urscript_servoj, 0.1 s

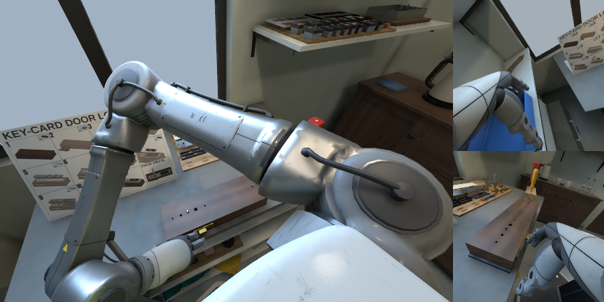R joints 98 6 -105 113 -82 94 56, 315 -39 48, 33 -9 -94, -28 -96 -1, 91, tips 10 -3 133, 26 104 135, 7 105 136, -11 43 71. L joints -16 86 59 129 95 -95 33, 405 514 386, 0 0 -100, -100 0 0, 104, tips 9 10 133, 25 -112 135, 7 -113 135, -11 -113 131. Torso joints 640. Base. Head -39 46. Camera 116 -47 580, 54 -44 -72, -63 -78 0
servoj([1.7073, 0.1132, -1.8409, 1.9794, -1.4309, 1.6418, 0.9762]) # right
rq_move(31) # right
set_thumb([0.010, -0.003, 0.133]) # right
set_index([0.026, 0.104, 0.135]) # right
set_middle([0.007, 0.105, 0.136]) # right
set_ring([-0.011, 0.043, 0.071]) # right
servoj([-0.2754, 1.5055, 1.0261, 2.2446, 1.6585, -1.6543, 0.5685]) # left
rq_move(0) # left
set_thumb([0.009, 0.010, 0.133]) # left
set_index([0.025, -0.112, 0.135]) # left
set_middle([0.007, -0.113, 0.135]) # left
set_ring([-0.011, -0.113, 0.131]) # left
set_torso([0.640])
set_base([0.000, 0.000, 0.0000])
set_head([-0.6784, 0.7996])

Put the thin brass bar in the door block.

servoj([1.7342, 0.1318, -1.8105, 2.0020, -1.4014, 1.6564, 0.9762]) # right
rq_move(30) # right
set_base([0.000, 0.000, -0.0001])
